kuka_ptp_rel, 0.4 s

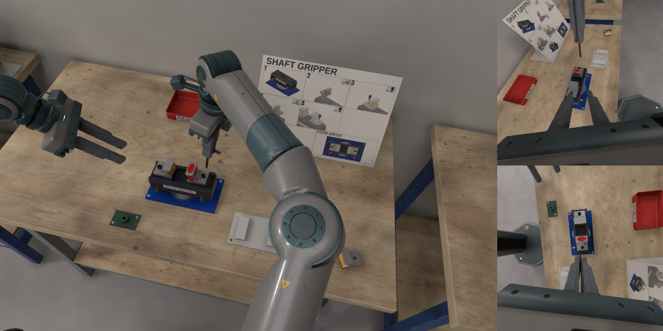R joints 112 -4 -99 59 -59 88 146, 644 136 250, -6 13 -99, 99 9 -5, 5. L joints 96 80 -73 124 -73 68 -4, 523 319 252, 40 -50 -77, -78 -63 0, 35. Torso joints 657. Base. Camera 249 -193 941, 49 27 -83, 51 -86 3

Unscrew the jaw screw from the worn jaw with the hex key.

R: PTP_REL {A1 -0.48, A2 -5.26, A3 -3.98, A4 -3.24, A5 -1.40, A6 -0.18, A7 10.87}
R: GRIP(0.0)
L: PTP_REL {A1 0.07, A2 -0.32, A3 0.11, A4 0.00, A5 -0.10, A6 0.45, A7 0.15}
